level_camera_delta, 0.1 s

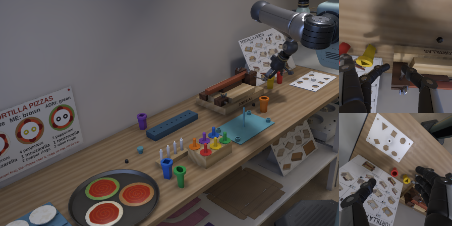R 708 628 2057, 0 100 0, -14 0 -99, 90, tips 0 -54 145, 23 53 146, 0 53 146, -23 53 147. L 499 830 1905, -34 86 37, -74 0 -67, 25, tips 0 22 145, 23 -97 134, 0 -20 147, -23 -102 129. Base. Camera 949, -4 47 88, 100 8 0

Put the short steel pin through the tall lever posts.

R500500500500500500500t500500500i500501500m500500500r500500500 L494500506500500500501t500500500i500495495m500500500r500500500 B500500500
